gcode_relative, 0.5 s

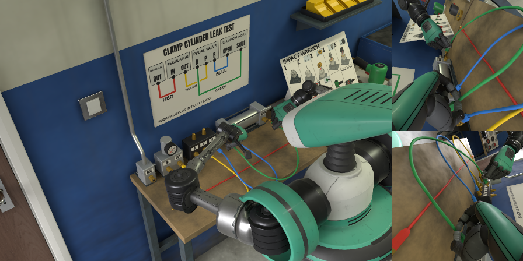R 577 -356 50, 43 2 -90, -5 100 0, 0, tips 18 38 107, 19 54 109, 6 46 62, -10 44 56, -22 42 51. L 569 -102 85, 47 6 -88, -12 99 0, 0, tips 17 -38 108, 19 -53 109, 7 -46 62, -10 -44 56, -22 -42 51. Base. Camera -374 671 1139, 66 -43 -62, -58 -81 -6

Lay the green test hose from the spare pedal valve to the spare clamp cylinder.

T1 G91 G1 X6.0 Y-3.6 Z-13.0 A0.0 B0.8 C0.6 S0.5
T1 M100 (middle) 0.0 -0.2 1.1
